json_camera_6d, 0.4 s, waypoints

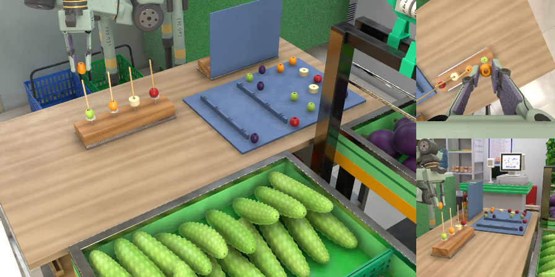R -350 -206 1413, 2 94 35, -100 3 -3, 24. Base. Camera 934, -1 -79 -61
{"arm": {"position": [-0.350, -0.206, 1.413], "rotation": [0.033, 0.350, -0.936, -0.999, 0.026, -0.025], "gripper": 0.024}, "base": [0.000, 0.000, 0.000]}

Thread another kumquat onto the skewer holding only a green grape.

{"arm": {"position": [-0.349, -0.189, 1.404], "rotation": [0.031, 0.348, -0.937, -0.999, 0.027, -0.022], "gripper": 0.021}, "base": [0.000, 0.000, 0.000]}
